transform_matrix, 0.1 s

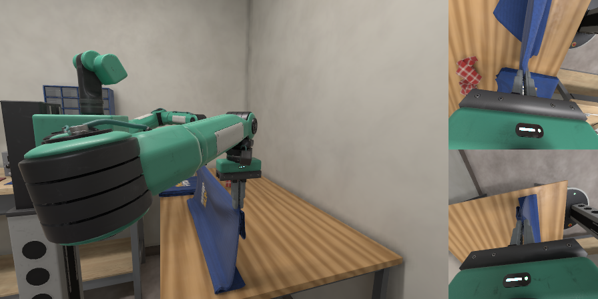R 480 -357 248, 0 0 -100, -100 0 0, 4. L 481 274 248, 0 0 -100, -100 -1 0, 4. Base. Camera 293 -864 477, 28 95 -15, 96 -28 1
right matrix: -0.001 -1.000 0.000 0.480 -1.000 0.001 0.003 -0.357 -0.003 0.000 -1.000 0.248; gripper: 0.004
left matrix: 0.006 -1.000 0.005 0.481 -1.000 -0.006 0.001 0.274 -0.001 -0.005 -1.000 0.248; gripper: 0.004
base: 0.000 0.000 0.000

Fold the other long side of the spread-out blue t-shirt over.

right matrix: 0.000 -1.000 -0.005 0.451 -1.000 0.000 0.002 -0.357 -0.002 0.005 -1.000 0.254; gripper: 0.000
left matrix: 0.006 -1.000 -0.001 0.451 -1.000 -0.006 0.001 0.274 -0.001 0.001 -1.000 0.254; gripper: 0.006
